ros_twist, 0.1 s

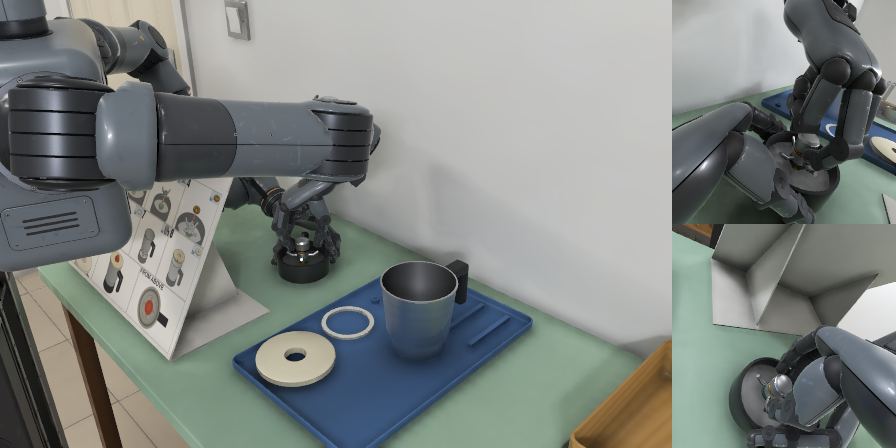R 418 137 65, 1 0 -100, -95 32 0, 33, tips 17 23 123, 26 72 124, 6 72 124, -13 40 63. L 424 154 24, -27 -79 -55, -92 38 -10, 93, tips 17 10 123, 29 -103 125, 6 -96 126, -14 -43 56. Base. Camera 140 -845 618, 29 84 -45, 94 -35 -4

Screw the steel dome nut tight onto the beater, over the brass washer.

right_twist: {linear: {x: 0.003, y: 0.003, z: 0.003}, angular: {x: -0.05, y: 0.03, z: 2.06}}
right_gripper: {position: 0.034}
right_thumb: {thumb_x: 0.000, thumb_y: -0.009, thumb_z: 0.008}
right_index: {index_x: 0.000, index_y: 0.000, index_z: 0.000}
right_middle: {middle_x: 0.000, middle_y: 0.000, middle_z: 0.000}
right_ring: {ring_x: 0.000, ring_y: 0.000, ring_z: 0.000}
left_twist: {linear: {x: 0.000, y: 0.000, z: 0.000}, angular: {x: 0.00, y: 0.00, z: 0.00}}
left_gripper: {position: 0.078}
left_thumb: {thumb_x: 0.000, thumb_y: 0.000, thumb_z: 0.000}
left_index: {index_x: 0.000, index_y: -0.010, index_z: 0.000}
left_middle: {middle_x: 0.000, middle_y: 0.000, middle_z: 0.000}
left_ring: {ring_x: 0.000, ring_y: 0.000, ring_z: 0.000}
cmd_vel: {linear: {x: 0.000, y: 0.000}, angular: {z: 0.00}}
